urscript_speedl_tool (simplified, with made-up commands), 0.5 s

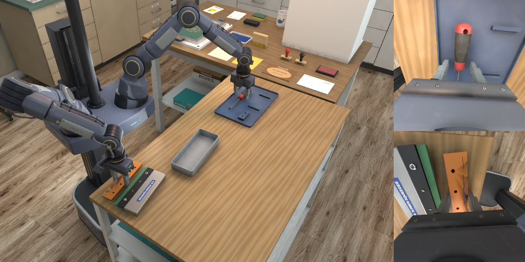R -282 978 822, -1 100 0, -89 -1 45, 41. L 230 967 1370, 3 100 4, 82 0 -57, 52. Camera 996, 0 66 75, 100 -1 0

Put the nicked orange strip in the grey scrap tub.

right: speedl(in_tool([0.022, -0.022, -0.146, 0.00, 0.00, 0.72]), a=5)
right: rq_move(183)
left: speedl(in_tool([-0.065, -0.087, -0.144, 0.01, -0.04, 0.02]), a=5)
left: rq_move(69)
